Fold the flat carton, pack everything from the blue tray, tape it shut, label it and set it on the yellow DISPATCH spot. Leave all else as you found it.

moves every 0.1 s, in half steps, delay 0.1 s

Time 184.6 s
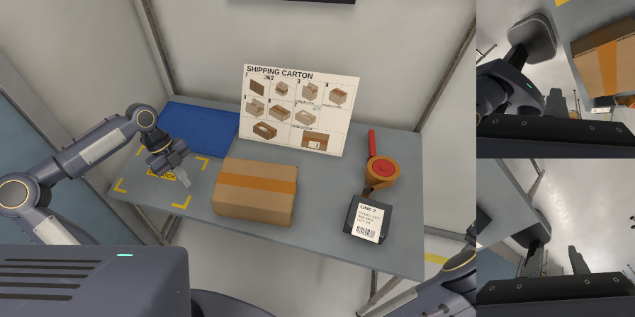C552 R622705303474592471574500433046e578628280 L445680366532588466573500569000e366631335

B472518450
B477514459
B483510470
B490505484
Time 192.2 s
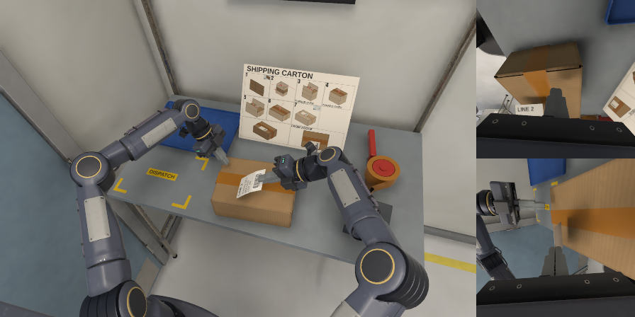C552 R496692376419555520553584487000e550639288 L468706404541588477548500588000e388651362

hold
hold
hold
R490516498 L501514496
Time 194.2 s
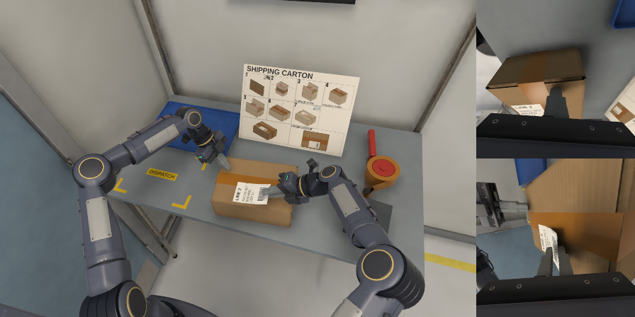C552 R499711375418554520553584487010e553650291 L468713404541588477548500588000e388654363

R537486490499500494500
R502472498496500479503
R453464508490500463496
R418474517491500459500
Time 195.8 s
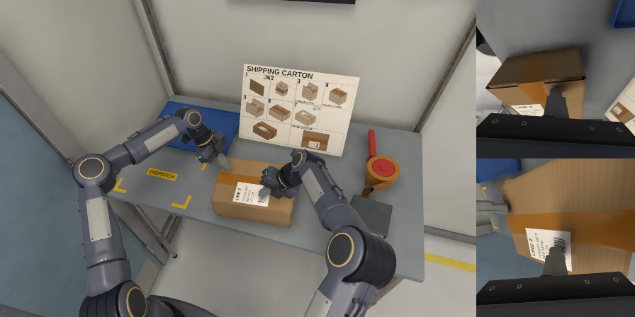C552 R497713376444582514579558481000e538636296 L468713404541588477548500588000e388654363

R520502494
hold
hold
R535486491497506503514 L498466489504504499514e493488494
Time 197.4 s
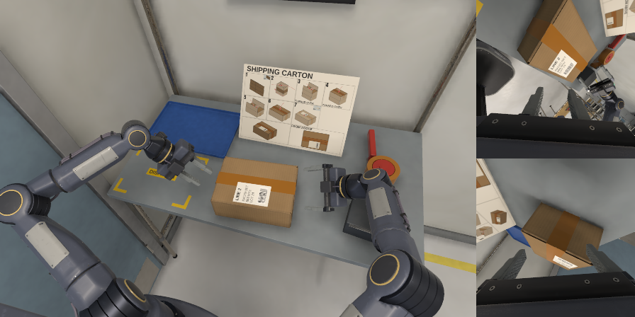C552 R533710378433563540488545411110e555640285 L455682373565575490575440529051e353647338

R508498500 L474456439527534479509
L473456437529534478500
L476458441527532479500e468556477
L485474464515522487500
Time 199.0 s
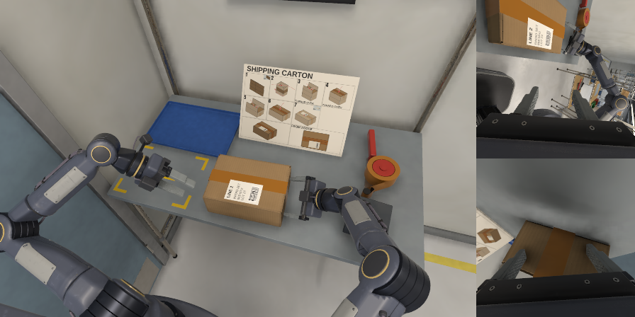C552 R516728381436561547475541412110e554647290 L448670358575564485563423488061e341660328

R409496515500508500500
R406496518500506500500
R408496519500506500500
R407498523502506500500
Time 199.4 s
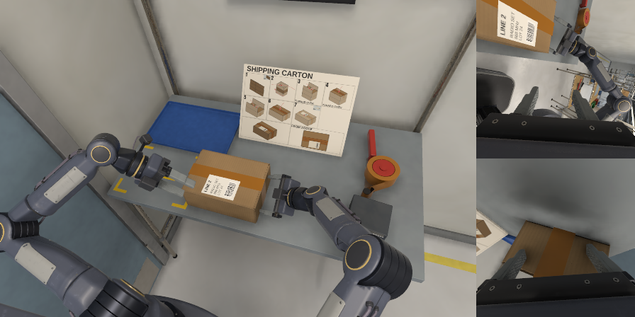C552 R497728386439561550470540414110e547644294 L448670358575564485563423488061e341660328

R409498525502504500500
R410498525500502500500
R410498527500502500500
R410498529
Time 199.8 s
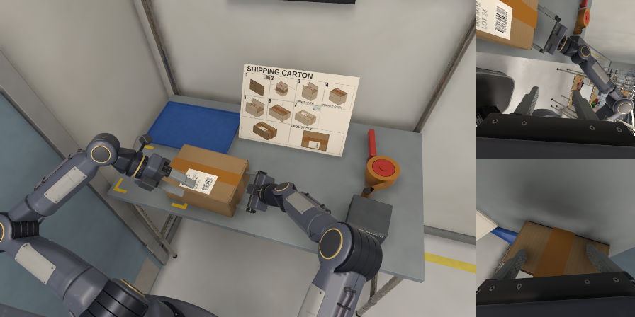C552 R477728392441561552466540415110e536644301 L448670358575564485563423488061e341660328

R414498530
R413498532
R411498534
R413496534502496500500
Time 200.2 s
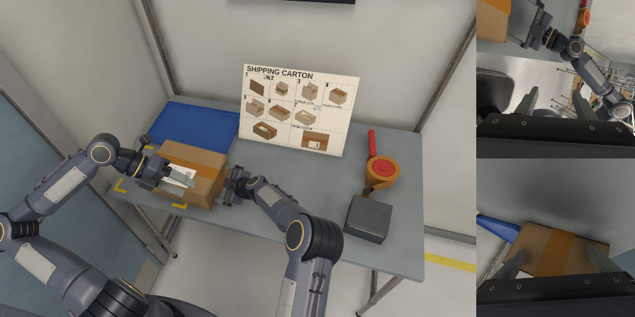C552 R458728399441561553466540415110e521646309 L448670358575564485563423488061e341660328

R415496533
R417496533502496500500
R421496532500496500500
R437496527500496500500
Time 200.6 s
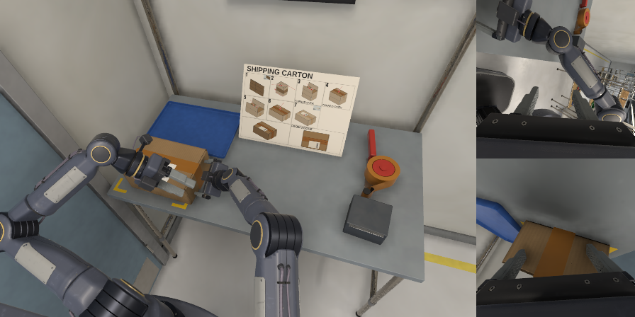C552 R439728407439561551468540414110e503651314 L448670358575564485563423488061e341660328

R457496517502496500500
R515494495
R564486477
R579460474
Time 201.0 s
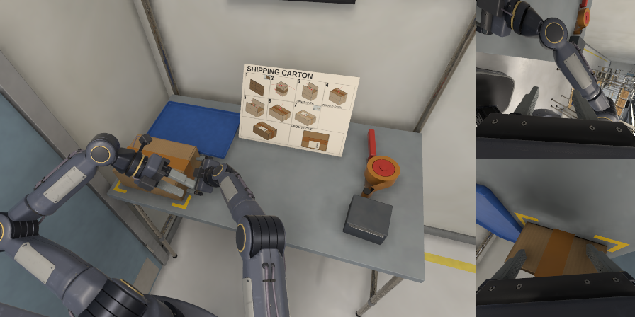C552 R436727409439561550470540414110e495655315 L448670358575564485563423488061e341660328

R567436476
R554420479
R547416480
R547416482
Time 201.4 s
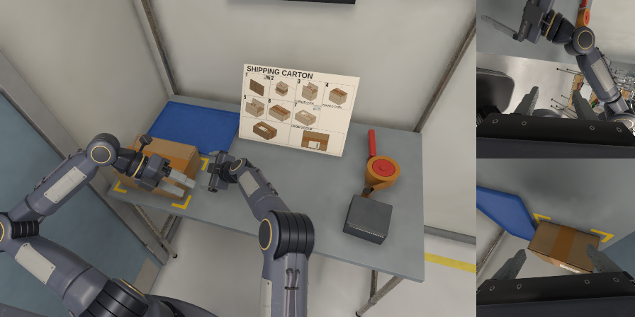C552 R450713404438561550470541414110e508642310 L448670358575564485563423488061e341660328

R547420484
R529452488
R510482494
hold
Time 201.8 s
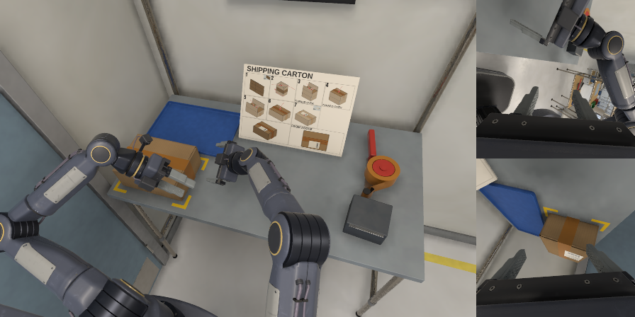C552 R457700402438561550470541414110e512631303 L448670358575564485563423488061e341660328

hold
hold
hold
hold
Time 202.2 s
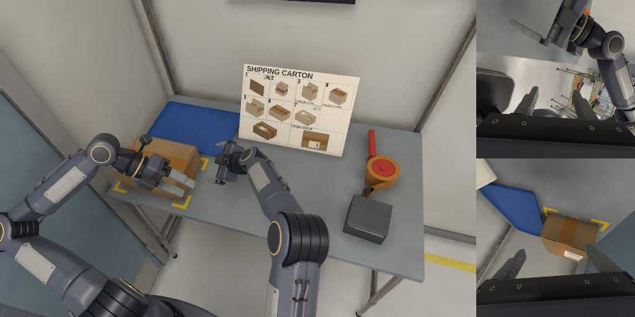C552 R457700402438561550470541414110e512631303 L448670358575564485563423488061e341660328

hold
hold
hold
hold
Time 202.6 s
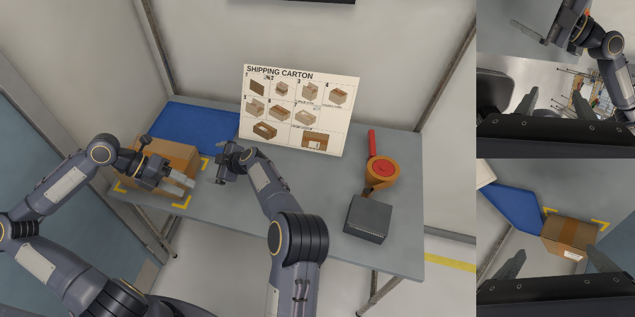C552 R457700402438561550470541414110e512631303 L448670358575564485563423488061e341660328

done
